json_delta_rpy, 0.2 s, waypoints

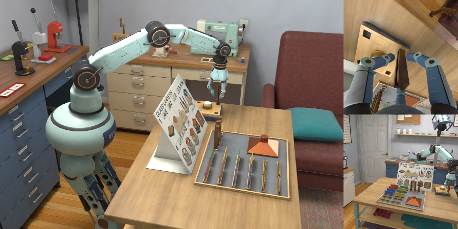R 561 348 960, 0 0 -100, 100 2 0, 31, tips 0 -24 146, 21 12 147, -21 12 147. Base. Camera 742 -1400 1780, -21 85 -48, 97 24 0

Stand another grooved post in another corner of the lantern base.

{"arm": {"position": {"x": 0.0, "y": 0.0, "z": 6.0}, "thumb": {"thumb_x": 0.0, "thumb_y": 0.3, "thumb_z": 0.1}, "index": {"index_x": 0.1, "index_y": 0.2, "index_z": 0.1}, "middle": {"middle_x": 0.2, "middle_y": 0.0, "middle_z": 0.0}}}
